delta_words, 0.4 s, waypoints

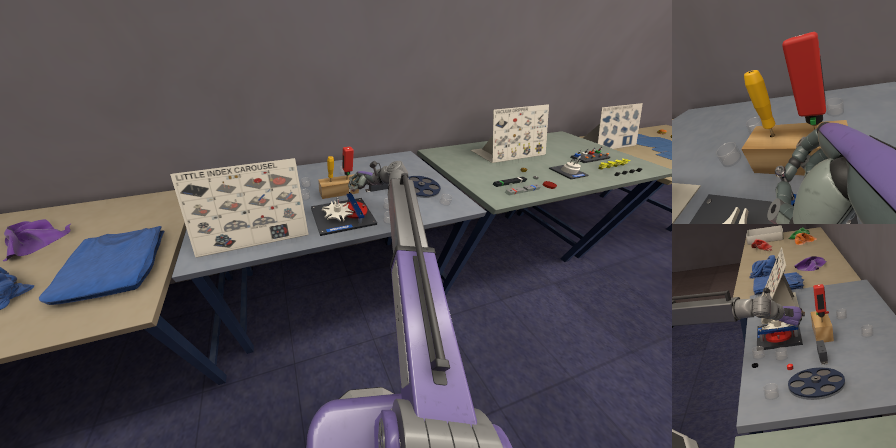R 55 553 851, -75 63 -19, -20 6 98, 0, tips 18 39 103, 20 54 103, 7 33 73, -8 29 66, -17 31 58. Base. Camera 644, 0 67 74, 100 0 0

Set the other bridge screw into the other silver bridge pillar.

R right 1 down 5 near 1 tipnear 3 tipright 2t500503498i500497498m500500500r500500498l501500501 B500500500
